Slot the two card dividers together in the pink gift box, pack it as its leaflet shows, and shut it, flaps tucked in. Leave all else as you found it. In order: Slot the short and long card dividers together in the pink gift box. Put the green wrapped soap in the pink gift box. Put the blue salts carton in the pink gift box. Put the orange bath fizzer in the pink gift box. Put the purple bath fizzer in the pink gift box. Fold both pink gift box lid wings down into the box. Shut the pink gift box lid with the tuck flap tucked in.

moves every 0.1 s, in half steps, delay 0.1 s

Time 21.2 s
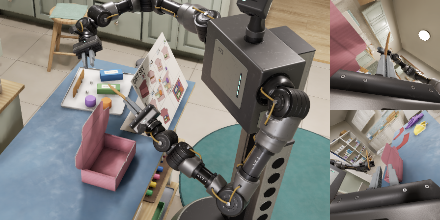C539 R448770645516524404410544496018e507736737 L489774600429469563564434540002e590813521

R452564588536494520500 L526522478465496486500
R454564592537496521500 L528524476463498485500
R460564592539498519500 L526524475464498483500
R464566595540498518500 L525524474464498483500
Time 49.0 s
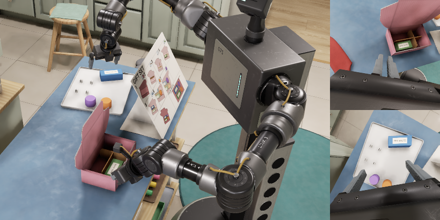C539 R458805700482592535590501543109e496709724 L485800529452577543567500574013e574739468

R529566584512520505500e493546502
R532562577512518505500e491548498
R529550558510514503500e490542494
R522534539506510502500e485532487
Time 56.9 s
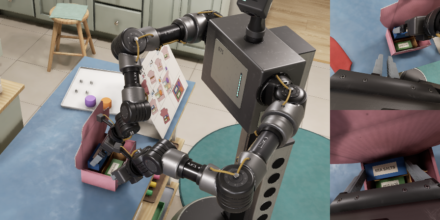C539 R466822574451586515530500596106e494719609 L485800529452577543567500574013e574739468

R505554504
R506538502
R506526502e503544497
R503512503
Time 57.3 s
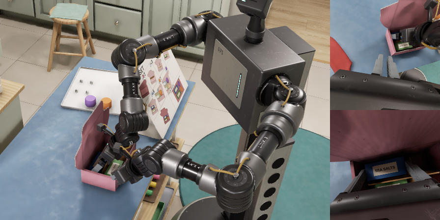C539 R465832574451586515530500596106e494729608 L485801529452577543567500574013e574739468

R505506504500502500500
hold
hold
hold
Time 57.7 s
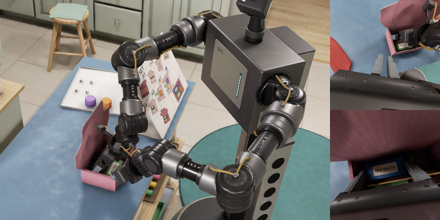C539 R465834574451586515530500595106e494731609 L485801529452577543567500574013e574739468

hold
hold
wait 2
R505498504500500500510
R505498504500500500503
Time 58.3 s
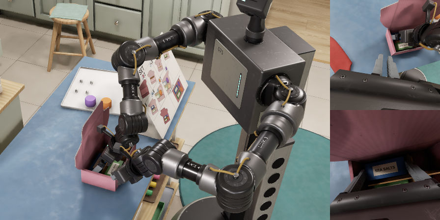C539 R465833574451586515530500595106e494731609 L485801529452577543567500574013e574739468

R505492504
R506478502
R512458502
R520440501501498498500
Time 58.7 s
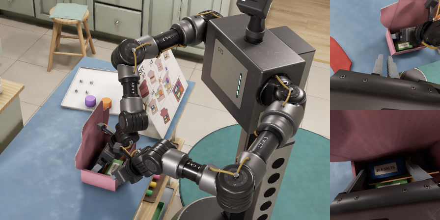C539 R466830574451586515530500595109e494730609 L485801529452577543567500574013e574739468

R535426508502494494500
R550418518502490491500e492436519
R554416532502486488500e494412529
R550416550503484487500e490406546
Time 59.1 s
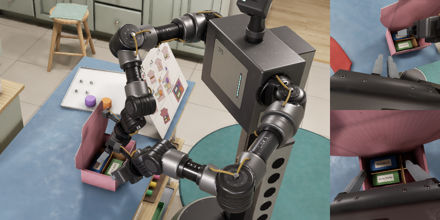C539 R473814576454588513524499597109e492717612 L485800529452577543567500574013e574739468

R540422565504484485460
R528428576503486487460
R515438588502486488460
R505448593502488488500
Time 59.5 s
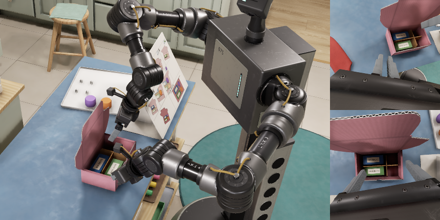C539 R479798589460591509513496599109e490698624 L485800529452577543567500574013e574739468

R497456600501488490500
R493464601501490493471e478476620
R489472606501490493500e484484625
R485482605500490494500
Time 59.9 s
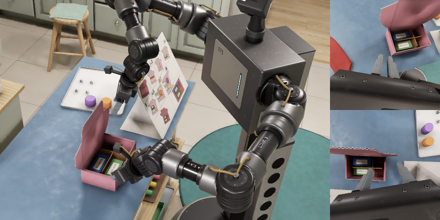C539 R477789610465594506504495600064e485689648 L485801529452577543567500574013e574739468

R481490607501492496500
R478498607500492497500
R477506606498492499500
R477514606498494499500e511538624
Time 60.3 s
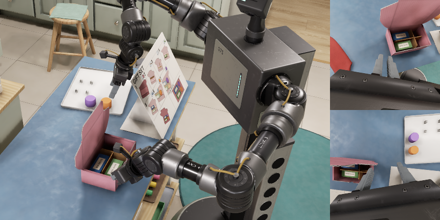C539 R472787631468595503497496600064e484688676 L485801529452577543567500574013e574739468

R478522604499494502500
R479532600499494502500
R483546595497494503500
R485558589499496504500
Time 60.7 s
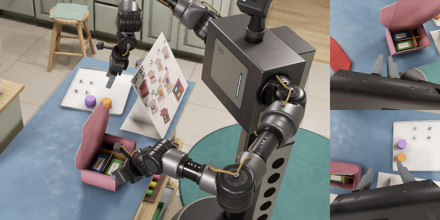C539 R467792652468595500492497600064e488697705 L485800529452577543567500574013e574739468

R493570580498496506500e527592580
R497580568496496507500e527602567
R505586556496498507500e527598554
R512588542498498509500e517578530
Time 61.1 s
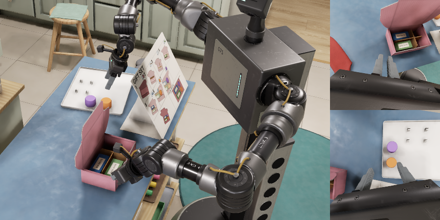C539 R465807668464593497489499599064e497716726 L485801529452577543567500574013e574739468

R517578527498498509500
R515560513498500506500
R512536505
R507516498499500502500
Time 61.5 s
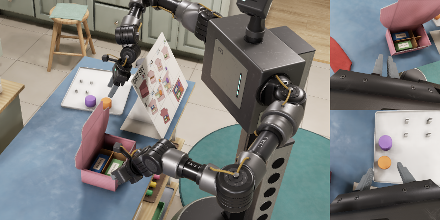C539 R467822674460592496489499599064e502728734 L485800529452577543567500574013e574739468

hold
hold
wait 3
R501502498
hold
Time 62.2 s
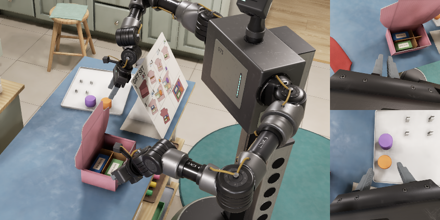C539 R467823673460591496489500599064e503729734 L485801529452577543567500574013e574739468

hold
hold
R497514500
R490530499
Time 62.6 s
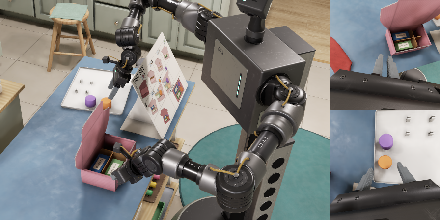C539 R467823673460591496489500599064e502729733 L485801529452577543567500574013e574739468

R483542499
R482544500
R484538500
R490530499e479522475
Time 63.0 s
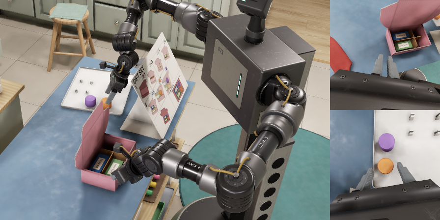C539 R464830672460592496489500599064e500732731 L485801529452577543567500574013e574739468

R496518499
hold
hold
R503500503499500502482
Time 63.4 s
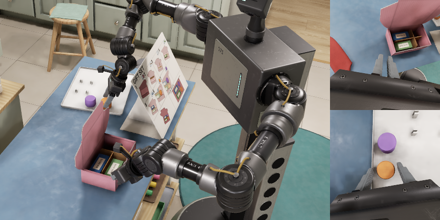C539 R462834672460591496489500599064e499735730 L485800529452577543567500574013e574739468

hold
hold
hold
hold
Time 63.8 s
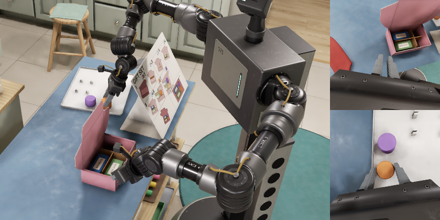C539 R462834672459591495489500599048e500735731 L485800529452577543567500574013e574739468

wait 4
R503502503
hold
hold
R502482501
R502458501501500498500
R502428494501500496500
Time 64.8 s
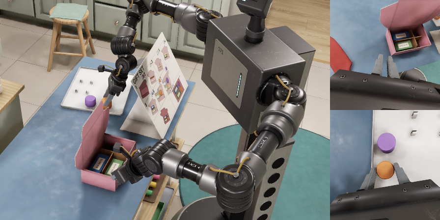C539 R462833672459591495489500599048e500735731 L485801529452577543567500574013e574739468

R504408485499500492500
R507400470500502487500
R512402455501506483500
R516406440503506481500e437430416
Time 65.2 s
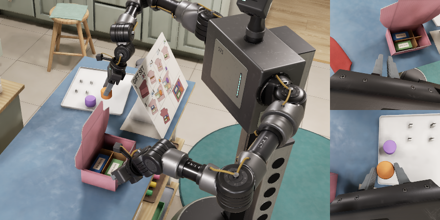C539 R463816669465593495489501599048e500727731 L485800529452577543567500574013e574739468

R522414430503506484500e437414400
R527422421503508487500e442402389
R532430415503508490500e448412381
R536442407502508491500e457420370
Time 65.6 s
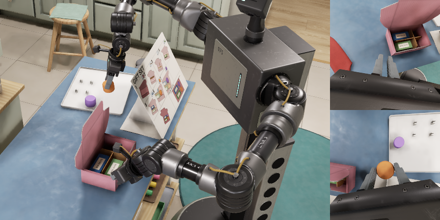C539 R466798655475597498494501600048e490710716 L485800529452577543567500574013e574739468

R538454402504510493500e464428365
R538466399502510494500e471444361
R541478396503512497500e475462359
R542494394502512501500
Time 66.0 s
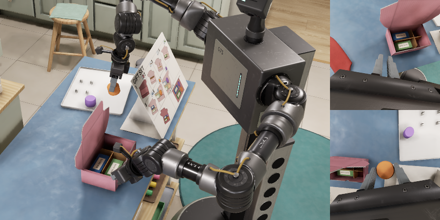C539 R472788638479598501500499600048e484694691 L485801529452577543567500574013e574739468

R542508394502512504500e489486345
R540524400502514507500e502496339
R537538403502516510500e505514345
R534556413501516514500e506544353
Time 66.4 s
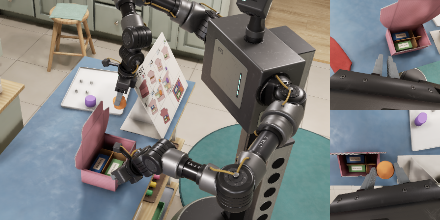C539 R481789614478597505511497599048e483689660 L485800529452577543567500574013e574739468

R529570422501518517500e509566359
R522582440500518518500e512580377
R513584456500516518500e514586399
R508572475500512516500e511574431
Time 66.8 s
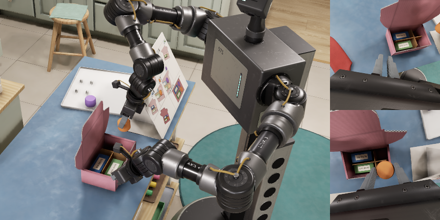C539 R486802597468594510523498597048e486698631 L485801529452577543567500574013e574739468

R505550488500508513500
R504526498
R503508503
hold
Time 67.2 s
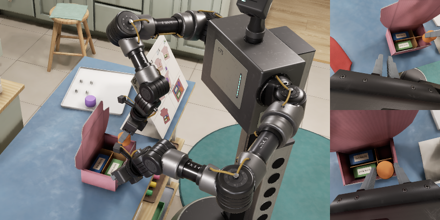C539 R487814593461591512530500595048e489709619 L485801529452577543567500574013e574739468

hold
R502518501
R500536500
R502548501
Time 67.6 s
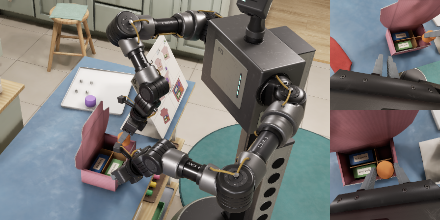C539 R487815593461591512530500595048e489710619 L485800529452577543567500574013e574739468

R501548498
R501540493
R499526486
R499516483
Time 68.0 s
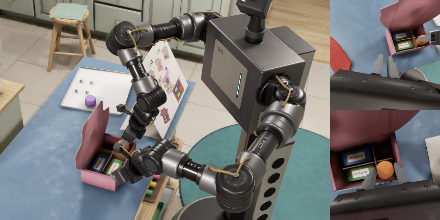C539 R486824592461591512530500596048e489718617 L485801529452577543567500574013e574739468

R497510485
R499506492
hold
hold
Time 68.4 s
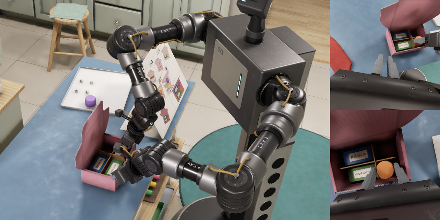C539 R485827589461591512530500596048e489721616 L485801529452577543567500574013e574739468

hold
hold
R506500502
hold
hold
R504500501
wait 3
R506500508
R508500515
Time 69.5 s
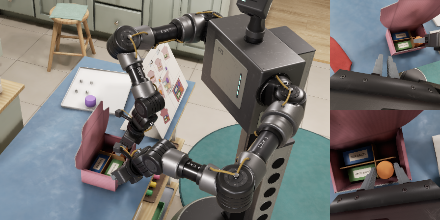C539 R485827589461591512530500596048e489721616 L485801529452577543567500574013e574739468

R510500519
R509502518
R507506514
R505510507
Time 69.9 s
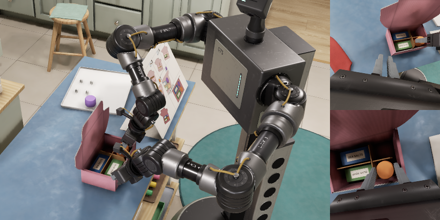C539 R486827592461591512529500596048e489721617 L485801529452577543567500574013e574739468

R502510501
R501510498
R501508498
R503508497
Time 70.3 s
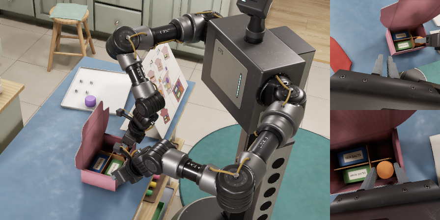C539 R486829592461591512530500596048e488722617 L485801529452577543567500574013e574739468

R503512500
R503516503
R503520503
R503520503e499518502
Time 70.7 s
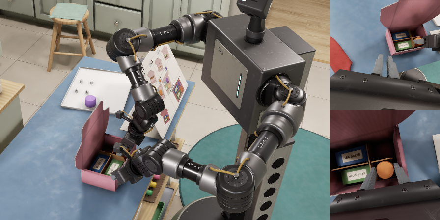C539 R485831591461591512530500596048e489725617 L485801529452577543567500574013e574739468

R503514503e500510500
Re497508503
hold
hold
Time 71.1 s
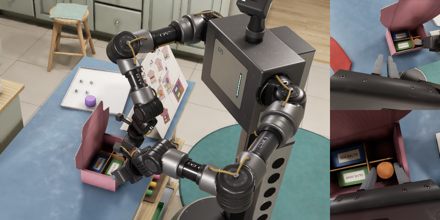C539 R485834592461591512530500596048e489726616 L485800529452577543567500574013e574739468

R504500501500500500503
hold
R504498501
R504484501
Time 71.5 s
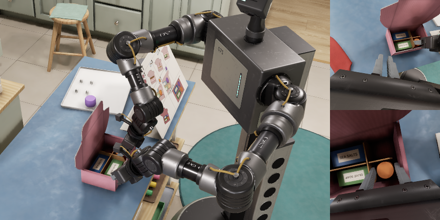C539 R485834592461591512530500596051e489726616 L485801529452577543567500574013e574739468

R503466503
R505442504
R508424509501500498500
R509410523504498495500e490424536
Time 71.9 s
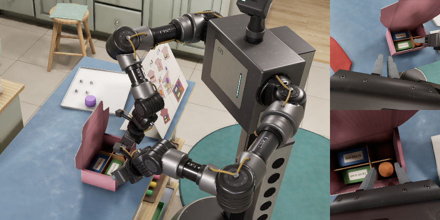C539 R485827592461591512529500596051e488721617 L485801529452577543567500574013e574739468

R509404542506494492500e489418551
R503404555508492491500e485418571
R496410564506492490513e485424586
R484422575508494491500e483438598
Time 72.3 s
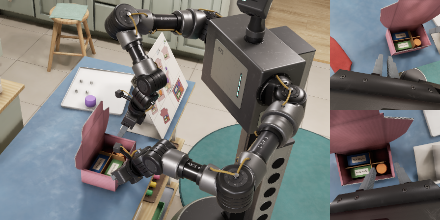C539 R486807599464592514526496597051e487702626 L485800529452577543567500574013e574739468

R473428582506494492500e485446608
R462442588505496494500
R454456592505496497500
R449472595
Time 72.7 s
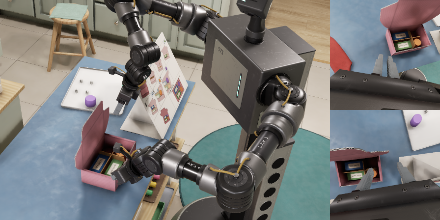C539 R480792615468594516521491597064e485689648 L485800529452577543567500574013e574739468

R446484596
R442498597502500501500
R442512597502500504500e494530594
R446528593499502507500e496538580
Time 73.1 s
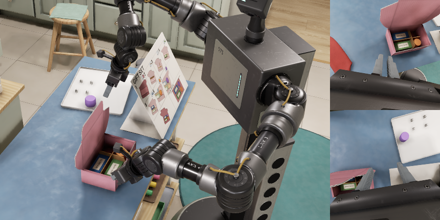C539 R468788634469594517520489597064e484688673 L485800529452577543567500574013e574739468

R448538590499504510500
R454552586498504512500
R461564584497504510500e495580571
R468576578495506512500e496596570
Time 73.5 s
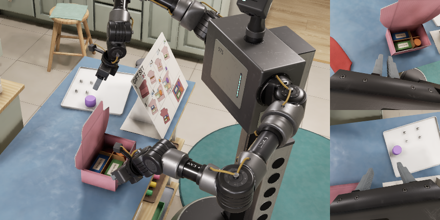C539 R456795653464592517522491597064e484696692 L485800529452577543567500574013e574739468

R478586573496508515500e500608565
R490588562494508516500e503606549
R498588553496506515500e511602546
R502570535495504512500e507584532
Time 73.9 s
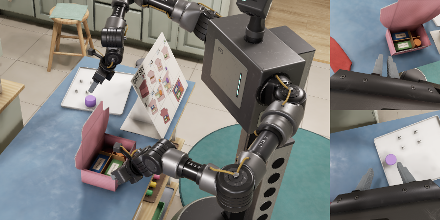C539 R450812668457589516527496596064e486716709 L485801529452577543567500574013e574739468

R505548522496504507500e507558514
R506524508498502506500e495530496
R506510502e489510485
hold
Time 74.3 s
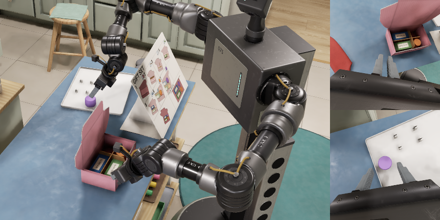C539 R450823674453587515530500595064e489728717 L485800529452577543567500574013e574739468

hold
hold
hold
R496514502
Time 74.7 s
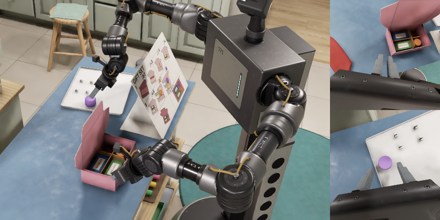C539 R450823673452586515530500596064e489728717 L485800529452577543567500574013e574739468

R488528505
R481538507
R481542507
R484536507
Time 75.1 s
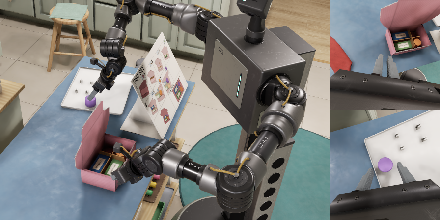C539 R448828674452587515530500596064e489730716 L485801529452577543567500574013e574739468

R489528507
R495516503
hold
hold
